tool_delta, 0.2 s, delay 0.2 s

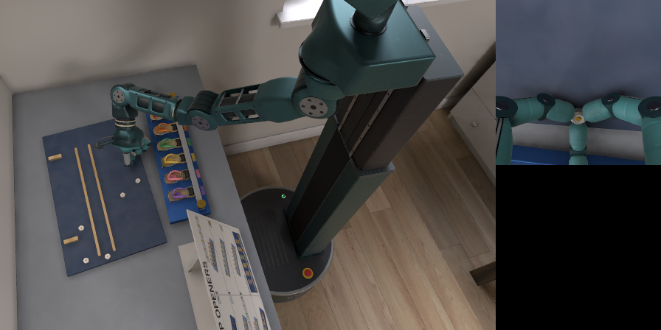R -290 1128 654, 0 100 0, 5 0 100, 11, tips 0 -14 135, 12 7 135, -12 7 135. Base. Camera 1135, 7 87 49, 100 -9 0

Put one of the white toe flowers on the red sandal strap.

R500500461500500500489t500501499i497499499m503498498 B500500500
